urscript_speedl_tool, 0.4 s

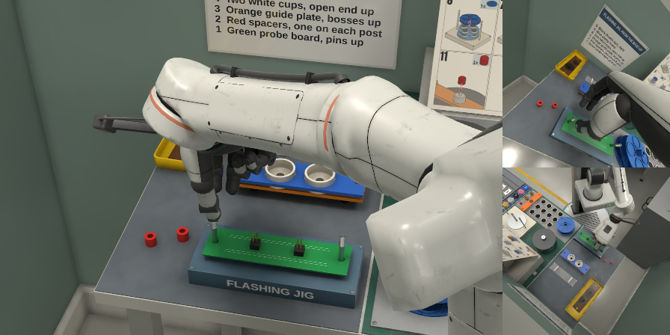R -67 768 879, 1 100 3, 23 -3 97, 34, tips 22 37 177, 34 92 179, 9 94 178, -14 57 94, -30 55 84. Base. Camera 892, -2 63 77, 100 3 0

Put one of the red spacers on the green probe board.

speedl(in_tool([0.207, 0.012, 0.080, 0.03, -0.01, -0.01]), a=5)
rq_move(199)
set_thumb([0.000, 0.007, 0.000])
set_index([0.001, -0.002, -0.002])
set_middle([0.000, -0.011, 0.000])
set_ring([-0.001, 0.000, 0.003])
set_little([0.000, 0.000, 0.000])
set_base([0.000, 0.000, 0.000])
